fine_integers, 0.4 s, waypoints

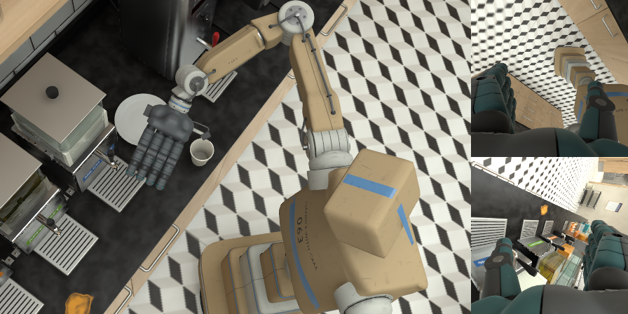R 476 -306 320, 50 66 -55, 15 56 81, 156, tips 0 -96 181, 43 93 184, 14 93 184, -14 93 184, -43 93 184. L 281 337 524, 0 0 -100, 0 -100 0, 156, tips 0 97 180, 43 -93 183, 14 -93 183, -14 -93 183, -43 -93 183. Camera 557 194 1769, -21 -32 -93, -97 18 16
47638,-30579,32027,5276,24097,12004,15640,0,-9595,18057,4273,9290,18366,1425,9290,18366,-1424,9290,18366,-4273,9290,18366,28088,33656,52447,-31400,8,30,15640,0,9662,18022,4273,-9339,18342,1424,-9339,18342,-1424,-9339,18342,-4273,-9339,18342

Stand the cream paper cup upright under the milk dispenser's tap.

49828,-31285,30692,10110,18635,15015,15640,0,-9581,18064,4273,9284,18368,1424,9284,18368,-1424,9284,18368,-4273,9284,18368,28056,33703,52431,-31409,6,17,15640,0,9662,18023,4273,-9339,18342,1424,-9339,18342,-1424,-9339,18342,-4273,-9339,18342
